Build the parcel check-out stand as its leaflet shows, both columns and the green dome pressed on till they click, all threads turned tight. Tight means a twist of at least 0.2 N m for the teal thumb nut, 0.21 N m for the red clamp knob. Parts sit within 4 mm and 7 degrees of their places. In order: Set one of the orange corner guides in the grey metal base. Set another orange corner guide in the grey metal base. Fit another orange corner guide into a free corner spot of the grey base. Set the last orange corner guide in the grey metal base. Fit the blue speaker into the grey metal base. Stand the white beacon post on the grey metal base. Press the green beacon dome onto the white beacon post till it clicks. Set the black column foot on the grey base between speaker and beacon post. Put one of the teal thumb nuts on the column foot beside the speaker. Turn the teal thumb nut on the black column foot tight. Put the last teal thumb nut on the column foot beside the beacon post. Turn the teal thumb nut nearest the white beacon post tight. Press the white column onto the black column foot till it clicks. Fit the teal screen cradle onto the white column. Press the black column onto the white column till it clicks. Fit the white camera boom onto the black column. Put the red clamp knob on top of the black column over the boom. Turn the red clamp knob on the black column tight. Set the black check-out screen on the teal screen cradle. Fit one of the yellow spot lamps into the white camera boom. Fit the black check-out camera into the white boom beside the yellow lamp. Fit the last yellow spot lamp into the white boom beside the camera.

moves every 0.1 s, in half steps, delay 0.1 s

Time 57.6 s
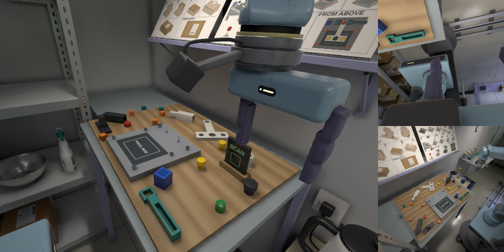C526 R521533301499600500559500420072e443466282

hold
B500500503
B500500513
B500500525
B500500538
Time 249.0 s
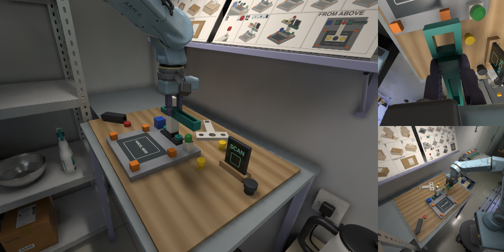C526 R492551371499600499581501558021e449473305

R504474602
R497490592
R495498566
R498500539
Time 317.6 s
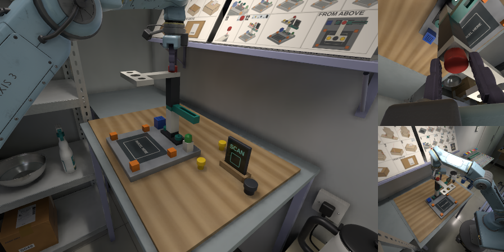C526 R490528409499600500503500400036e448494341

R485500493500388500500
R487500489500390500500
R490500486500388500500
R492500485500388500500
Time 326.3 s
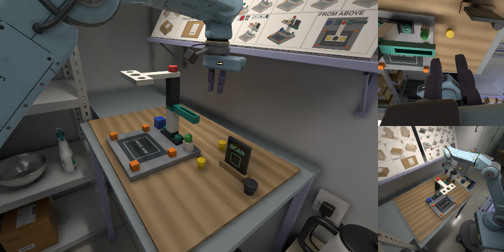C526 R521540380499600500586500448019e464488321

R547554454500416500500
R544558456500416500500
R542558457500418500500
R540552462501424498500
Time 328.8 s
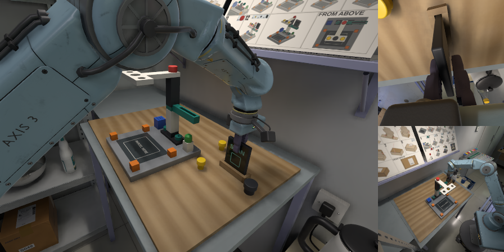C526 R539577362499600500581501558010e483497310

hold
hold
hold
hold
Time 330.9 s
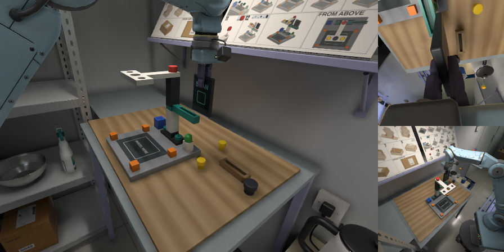C526 R510535380500600500581501558009e461483315

R468496519
R487500508
hold
hold
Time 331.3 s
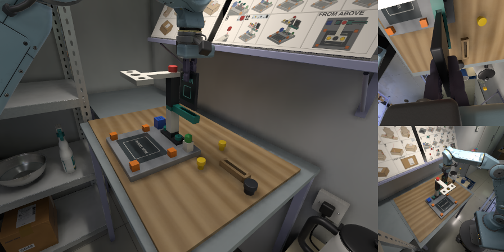C526 R502533385500600499581501558009e457482317

hold
R499504502497500497500
R499510502493500496500
R499514504493500496500
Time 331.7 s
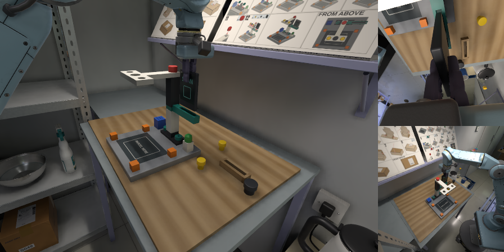C526 R502534385501600498581500558009e457482317

R501512503
R500508500
R500506500
R500504500
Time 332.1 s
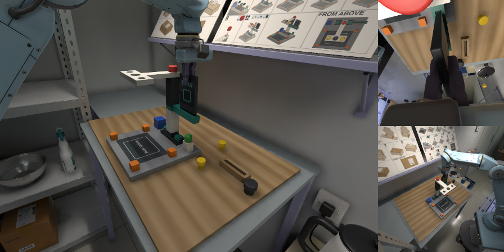C526 R501536386502600495581501558009e457483319

hold
R500500500
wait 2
R499500502498498499500
R497500503
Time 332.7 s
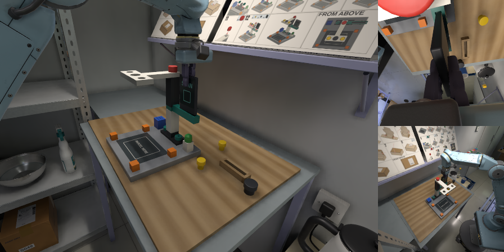C526 R501537386502600495581501558009e457483319

R497502501502500501500
R501504498505500504500
R503506497507500504500
R503508497
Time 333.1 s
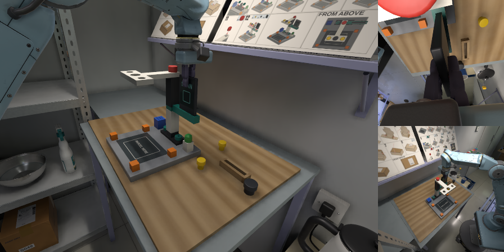C526 R502537386501600497581501559009e457483318

R501508496504500501500
R501510498
R501510498
R500510500
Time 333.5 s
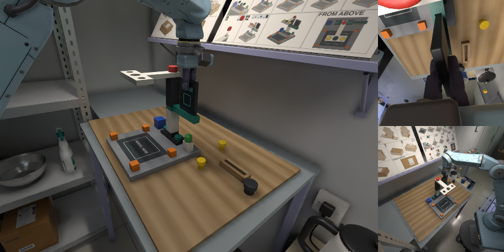C526 R502540385500600500581500559009e458482317

R500506500
hold
R500500500
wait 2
R500500500499500502510
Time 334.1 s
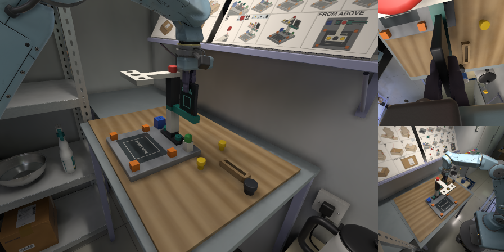C526 R502541385500600499581500559009e458482317

hold
hold
hold
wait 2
R497500497
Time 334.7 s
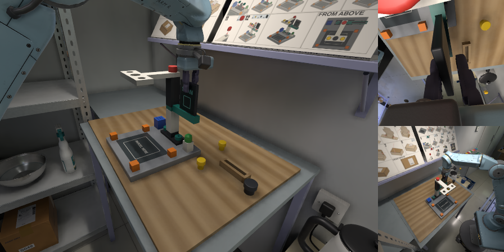C526 R502541385499600499581501559019e458482317

R493500496
R495492496
R498484499
R500470500
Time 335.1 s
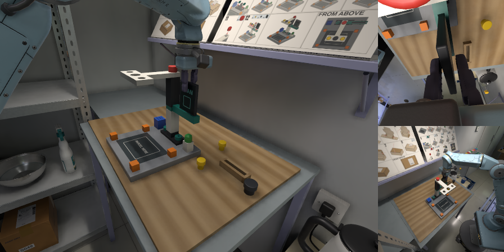C526 R501540385499600499581501559019e458482316

R501456498
R502446494
R506446487500500500518
R518456466502500501500
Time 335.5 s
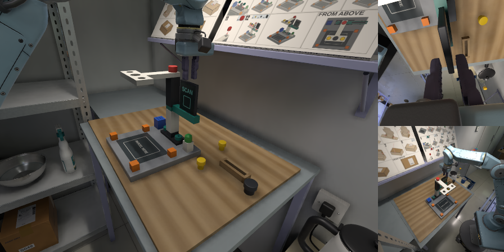C526 R501530384499600499581501559019e457481316

R529472444503500503500
R536500428505500504500
R536530428505500504500
R527564444506500506500e511488455
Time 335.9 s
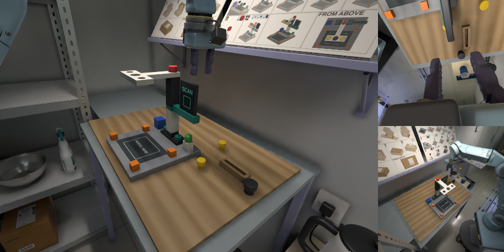C526 R507527372497600502581501559037e456478309

R518592466506502506500e516498470
R511614480507502504500e520504483
R504622487507500504500e525512494
R503624490507500504500e534518500
